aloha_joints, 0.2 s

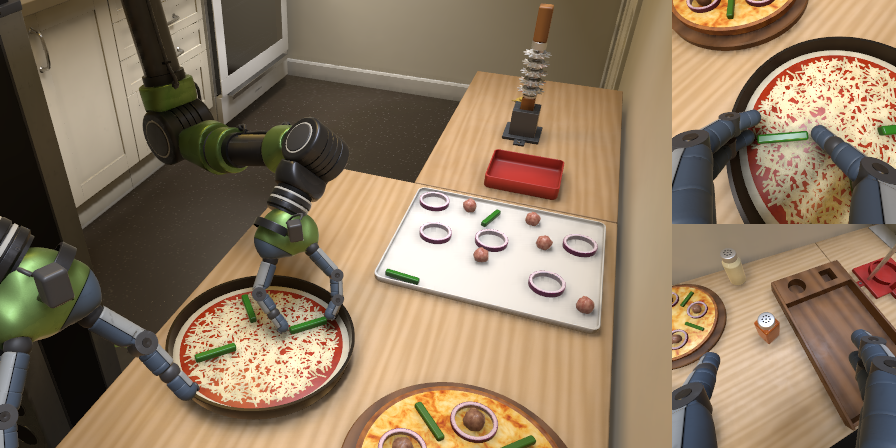R joints 43 9 137 50 -110 87, 472 -453 1026, 58 -35 -74, -42 -90 10, 126, tips 0 -75 146, 12 74 147, -12 74 147. L joints -23 6 103 49 -97 52, 501 -92 838, 43 -49 -75, -82 -56 -11, 53, tips 0 36 145, 12 -31 146, -12 -37 147. Torso joints 561. Base. Camera 741 -688 1439, -26 78 -57, 95 32 0
[-0.402, 0.112, 1.803, 0.864, -1.690, 0.905, 0.42, 0.000, 0.036, 0.145, 0.012, -0.031, 0.146, -0.012, -0.037, 0.147, 0.755, 0.151, 2.392, 0.871, -1.928, 1.522, 1.00, 0.000, -0.075, 0.146, 0.012, 0.074, 0.147, -0.012, 0.074, 0.147, 0.561, 0.000, 0.000, 0.000]

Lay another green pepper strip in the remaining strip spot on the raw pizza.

[-0.397, 0.114, 1.856, 0.858, -1.700, 0.971, 0.27, 0.000, 0.024, 0.146, 0.012, -0.020, 0.147, -0.012, -0.025, 0.147, 0.755, 0.151, 2.392, 0.872, -1.928, 1.522, 1.00, 0.000, -0.075, 0.146, 0.012, 0.074, 0.147, -0.012, 0.074, 0.147, 0.561, 0.000, 0.000, 0.000]
